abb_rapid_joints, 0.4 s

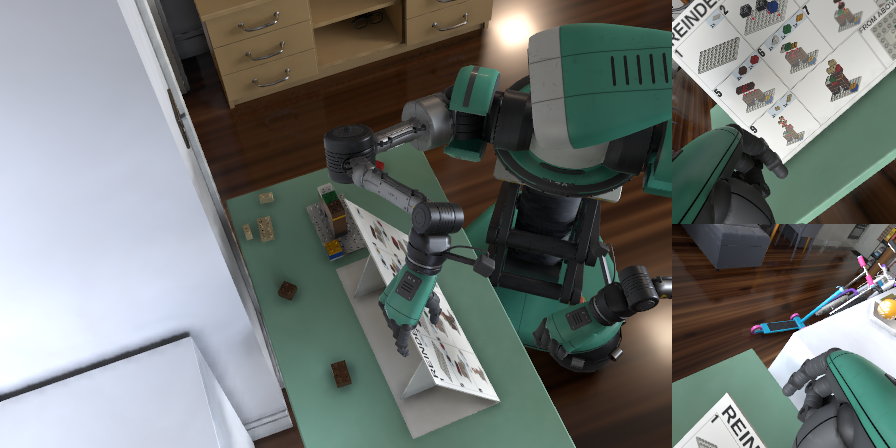R joints 128 41 -75 89 72 -97 71, 637 -178 332, 7 16 -98, 91 -42 0, 41, tips 15 8 124, 15 85 125, 7 44 74, -10 40 66, -21 39 59. L joints 88 53 -61 123 81 -68 9, 486 56 123, 0 -4 -100, -52 85 -3, 30, tips 15 -16 124, 15 -77 125, 7 -44 74, -10 -40 66, -22 -39 59. Torso joints 104. Base. Camera 1163 -53 1546, -49 -23 -84, -30 95 -8
T_ROB_R: MoveAbsJ [128.2,41.4,-75.3,88.7,71.5,-96.8,70.6], vmax, fine, tool0;
T_ROB_R: g_MoveTo 40.9;
T_ROB_R: Set_thumb [15.4,8.3,124.2];
T_ROB_R: Set_index [15.0,85.0,125.4];
T_ROB_R: Set_middle [6.6,43.5,73.9];
T_ROB_R: Set_ring [-10.2,40.1,65.7];
T_ROB_R: Set_little [-21.3,39.1,59.3];
T_ROB_L: MoveAbsJ [87.5,52.5,-60.7,123.0,81.1,-68.3,8.6], vmax, fine, tool0;
T_ROB_L: g_MoveTo 29.6;
T_ROB_L: Set_thumb [15.1,-15.7,123.8];
T_ROB_L: Set_index [15.3,-76.9,125.2];
T_ROB_L: Set_middle [6.5,-43.7,74.0];
T_ROB_L: Set_ring [-9.7,-40.4,65.8];
T_ROB_L: Set_little [-21.7,-39.2,59.1];
Set_torso [104.2];
Set_base [0.0,0.0,0.0];

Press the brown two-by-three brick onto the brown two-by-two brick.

T_ROB_R: MoveAbsJ [120.7,54.0,-75.4,89.4,76.3,-82.9,44.2], vmax, fine, tool0;
T_ROB_R: g_MoveTo 41.1;
T_ROB_R: Set_thumb [15.4,8.2,124.2];
T_ROB_R: Set_index [15.0,85.2,125.4];
T_ROB_R: Set_middle [6.6,43.5,74.0];
T_ROB_R: Set_ring [-10.2,40.0,65.6];
T_ROB_R: Set_little [-21.6,39.1,58.6];
T_ROB_L: MoveAbsJ [87.4,52.5,-60.9,123.0,81.0,-68.2,8.5], vmax, fine, tool0;
T_ROB_L: g_MoveTo 29.5;
T_ROB_L: Set_thumb [15.2,-15.8,123.5];
T_ROB_L: Set_index [15.3,-77.6,125.4];
T_ROB_L: Set_middle [6.5,-43.6,73.5];
T_ROB_L: Set_ring [-9.8,-40.4,65.9];
T_ROB_L: Set_little [-21.2,-39.4,58.7];
Set_base [0.1,0.0,0.0];
